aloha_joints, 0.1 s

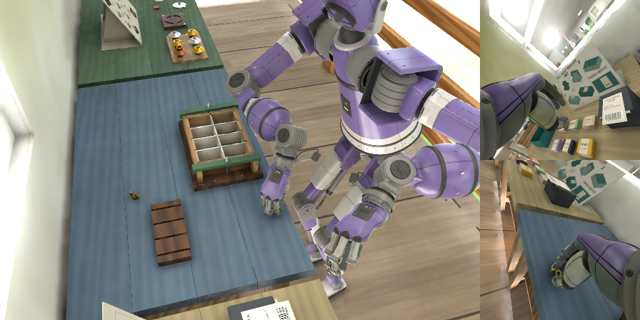R joints 82 4 -92 105 26 -77 66, 365 182 3, -1 1 -100, 79 62 0, 11, tips 15 30 125, 24 54 126, 6 59 125, -10 40 66. L joints 119 116 -98 132 23 -50 59, 401 527 225, 39 41 -82, -81 -27 -52, 22, tips 15 -28 124, 23 -65 125, 7 -66 125, -10 -40 66. Torso joints 455. Base. Camera 749 875 946, -26 -68 -69, -93 37 0
[2.072, 2.019, -1.707, 2.299, 0.396, -0.877, 1.030, 0.23, 0.015, -0.028, 0.124, 0.023, -0.065, 0.125, 0.007, -0.066, 0.125, -0.010, -0.040, 0.066, 1.434, 0.063, -1.609, 1.840, 0.453, -1.351, 1.152, 0.12, 0.015, 0.030, 0.125, 0.024, 0.054, 0.126, 0.006, 0.059, 0.125, -0.010, 0.040, 0.066, 0.455, 0.000, 0.000, 0.000]

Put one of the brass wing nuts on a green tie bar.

[2.073, 2.021, -1.699, 2.301, 0.403, -0.878, 1.025, 0.23, 0.015, -0.029, 0.124, 0.023, -0.065, 0.125, 0.007, -0.066, 0.125, -0.010, -0.040, 0.065, 1.479, 0.060, -1.592, 1.874, 0.496, -1.386, 1.163, 0.00, 0.016, 0.039, 0.123, 0.024, 0.054, 0.125, 0.006, 0.056, 0.124, -0.010, 0.041, 0.063, 0.454, 0.000, 0.000, 0.000]
